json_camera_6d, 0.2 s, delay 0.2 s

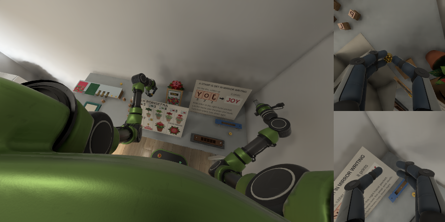R 599 -22 720, 48 -18 86, 52 85 -11, 29, tips 0 -24 146, 12 22 147, -12 23 147. L -126 -147 947, 0 43 90, 79 -55 27, 9, tips 0 13 144, 12 -13 146, -12 -13 146. Base. Camera 953, 0 -43 -90
{"right": {"position": [0.599, -0.022, 0.720], "rotation": [0.706, -0.499, -0.502, 0.519, 0.848, -0.112], "gripper": 0.029, "thumb": [0.000, -0.024, 0.146], "index": [0.012, 0.022, 0.147], "middle": [-0.012, 0.023, 0.147]}, "left": {"position": [-0.126, -0.147, 0.947], "rotation": [-0.615, -0.714, 0.335, 0.788, -0.555, 0.266], "gripper": 0.009, "thumb": [0.000, 0.013, 0.144], "index": [0.012, -0.013, 0.146], "middle": [-0.012, -0.013, 0.146]}, "base": [0.000, 0.000, 0.000]}

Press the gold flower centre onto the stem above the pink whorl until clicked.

{"right": {"position": [0.598, -0.023, 0.721], "rotation": [0.705, -0.500, -0.503, 0.519, 0.847, -0.115], "gripper": 0.029, "thumb": [0.000, -0.024, 0.145], "index": [0.012, 0.023, 0.147], "middle": [-0.012, 0.023, 0.147]}, "left": {"position": [-0.127, -0.148, 0.948], "rotation": [-0.615, -0.713, 0.337, 0.788, -0.555, 0.265], "gripper": 0.000, "thumb": [0.000, 0.007, 0.142], "index": [0.012, -0.007, 0.144], "middle": [-0.012, -0.008, 0.144]}, "base": [-0.007, -0.029, -0.003]}
